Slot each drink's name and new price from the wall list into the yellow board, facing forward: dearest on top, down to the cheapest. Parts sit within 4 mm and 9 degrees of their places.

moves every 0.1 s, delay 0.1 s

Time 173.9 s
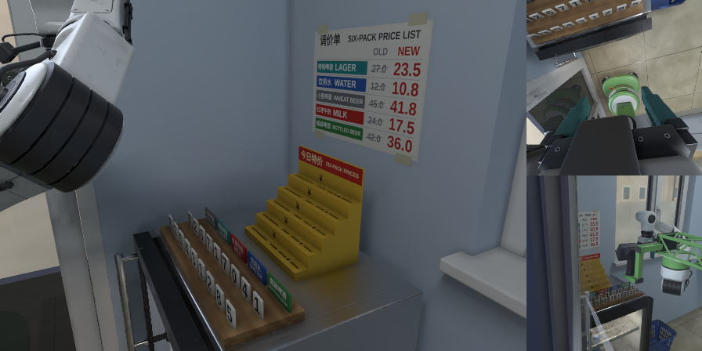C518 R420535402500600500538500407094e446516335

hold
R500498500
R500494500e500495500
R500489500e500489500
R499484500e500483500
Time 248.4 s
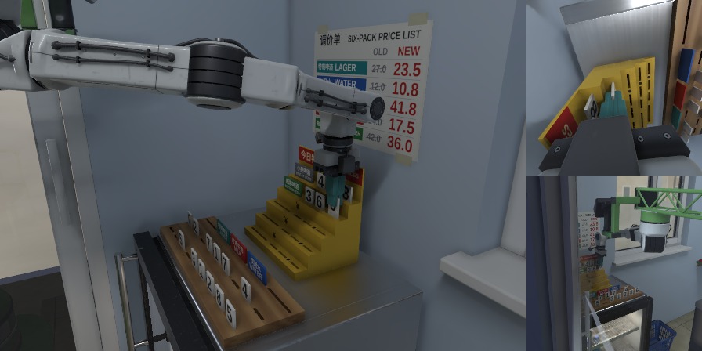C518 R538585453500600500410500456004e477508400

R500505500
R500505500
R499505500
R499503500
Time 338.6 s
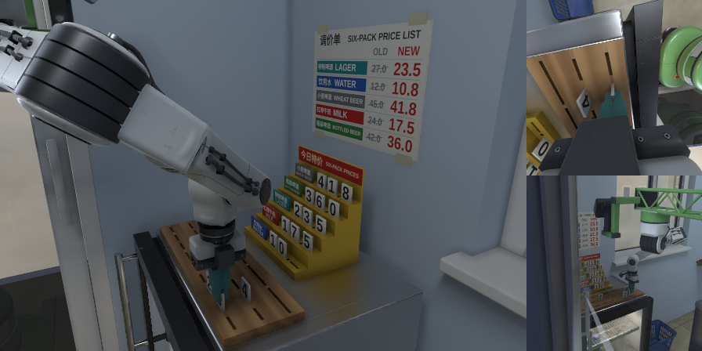C518 R473614406500600500410500456004e452508342

R503471503
R508467507
R516469515
R525476523e515494517
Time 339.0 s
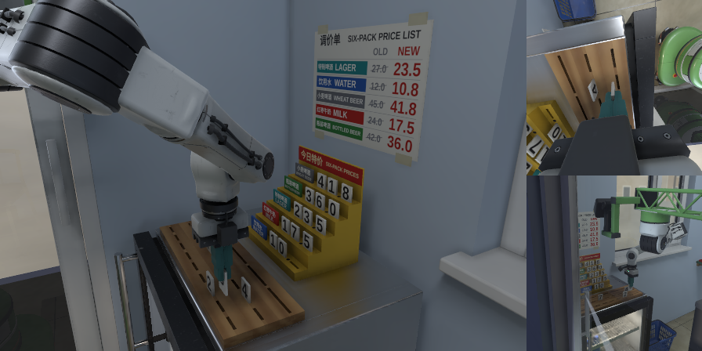C518 R475603407500600500410500456004e452500341

R532487530
R535498533
R536505534
R536509534
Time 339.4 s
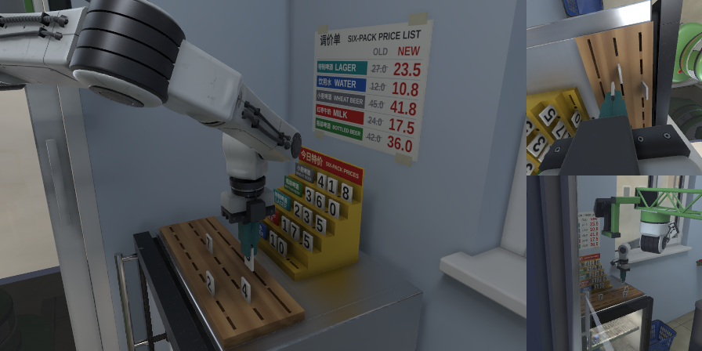C518 R487597418499600500410499456004e460500351

R536511534
R535512533
R533513530
R529514527
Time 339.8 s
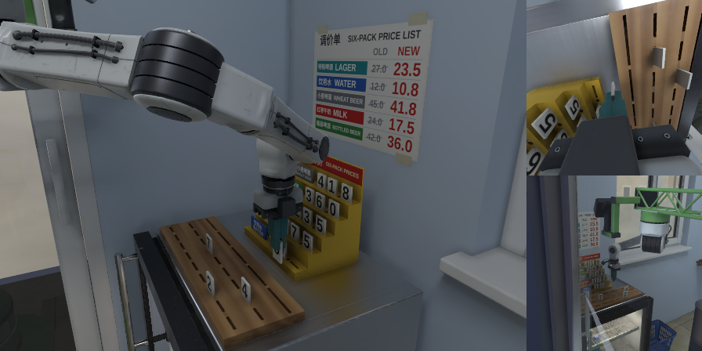C518 R505602434499600500410499456004e469507367

R522513520
R514512512
R507509505
R502507502
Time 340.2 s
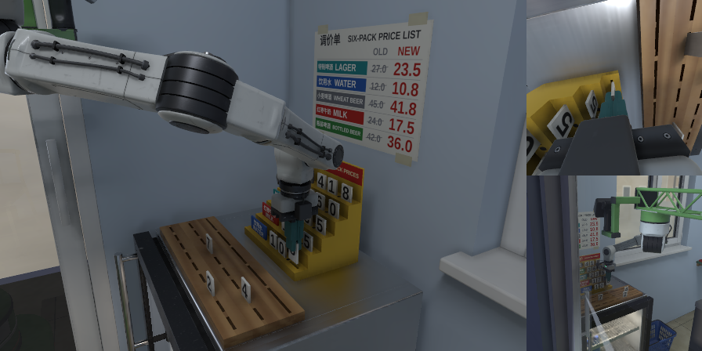C518 R513607442499600500410499456004e473513379

hold
hold
hold
R500500500
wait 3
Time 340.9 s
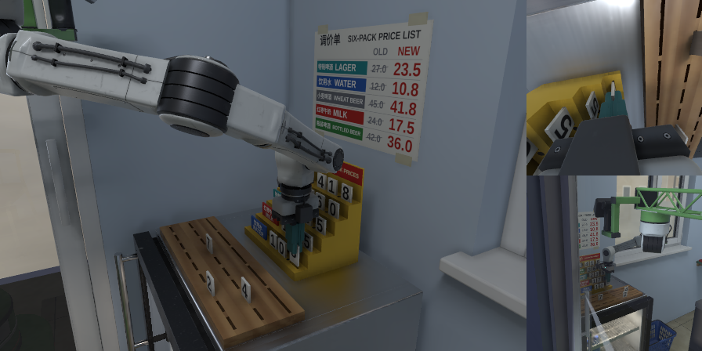C518 R513609442500600500410500456004e473514380

R500500500
R500502499501501500500
R500503499
R500505500
R500505500
R500506500
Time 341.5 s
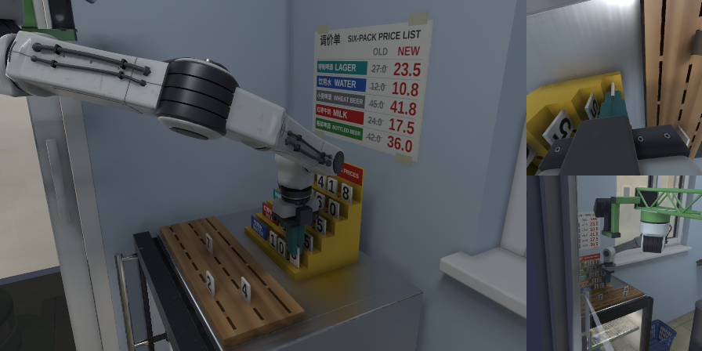C518 R513610442500600501410500457004e472515379

R500505499
R500505500
R500505500
hold
